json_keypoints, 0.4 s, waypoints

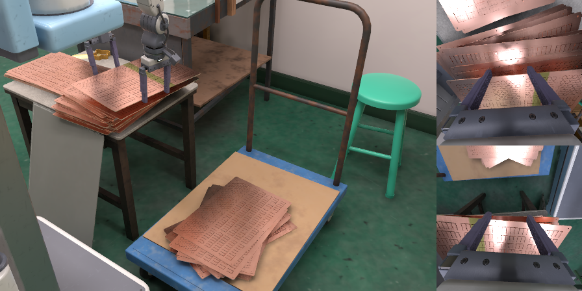R 703 -5 608, 1 9 -100, -99 14 0, 80. L 742 261 611, -1 -13 -99, 99 -14 1, 80. Camera -215 -891 1284, 67 47 -57, 57 -82 0
{"right": {"points": [701.7, -16.2, 727.5, 752.4, -12.1, 607.8, 653.4, 2.4, 608.2]}, "left": {"points": [743.0, 276.4, 730.1, 791.3, 253.4, 611.6, 692.3, 267.7, 610.7]}}

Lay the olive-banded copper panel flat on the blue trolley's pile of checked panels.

{"right": {"points": [707.1, -47.8, 729.9, 758.5, -39.1, 610.8, 659.0, -29.1, 610.6]}, "left": {"points": [735.0, 234.7, 729.5, 783.5, 211.3, 611.2, 684.0, 221.0, 610.7]}}
